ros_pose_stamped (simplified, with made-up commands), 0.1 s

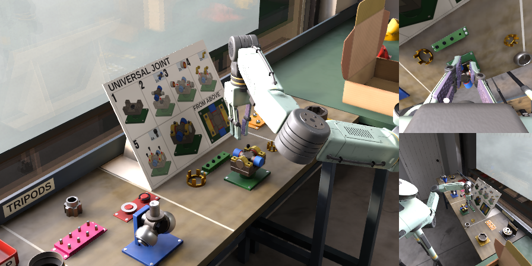R 675 -111 123, 0 0 -100, -79 -62 0, 17. Base. Camera 517 1250 876, 17 -86 -49, -98 -20 0
pose: {position: {x: 0.6751, y: -0.1110, z: 0.1230}, orientation: {x: -0.900, y: 0.436, z: 0.001, w: 0.001}}
gripper: {position: 0.0174}
base: {forward: 0.0000, left: 0.0000, turn_left: 0.000}

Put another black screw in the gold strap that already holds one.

pose: {position: {x: 0.6971, y: -0.1135, z: 0.1179}, orientation: {x: -0.931, y: 0.364, z: 0.001, w: 0.001}}
